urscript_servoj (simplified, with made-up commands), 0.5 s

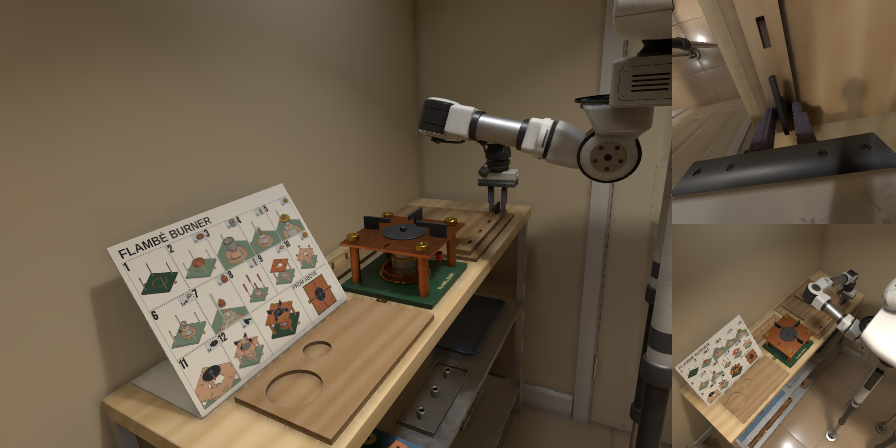R joints -4 103 103 110 81 74 -13, 548 -355 43, 0 0 -100, 100 1 0, 24. Torso joints 668. Base. Camera 176 1033 482, 56 -77 -31, -82 -56 -10
servoj([-0.0692, 1.8034, 1.7987, 1.9177, 1.4176, 1.2845, -0.2356])
rq_move(198)
set_torso([0.668])
set_base([0.000, 0.000, 0.0000])

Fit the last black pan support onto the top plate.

rq_move(254)
